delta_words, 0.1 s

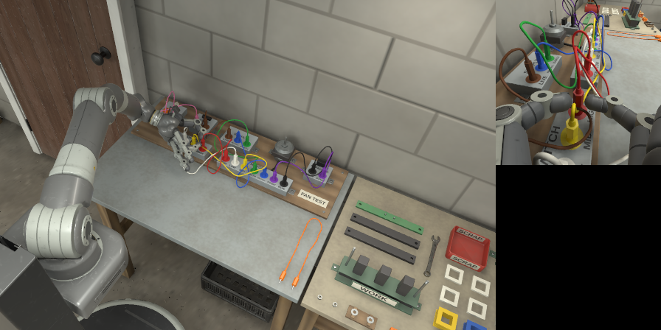R -99 1210 1108, 90 34 -27, -29 0 -96, 16, tips 0 -21 158, 30 120 161, 0 18 160, -30 117 163. Base. Camera 1289, 5 77 64, 100 -6 0

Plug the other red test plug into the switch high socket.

R left 10 up 9 away 3 open 4t500498500i500505496m500501500r500508494 B500500500
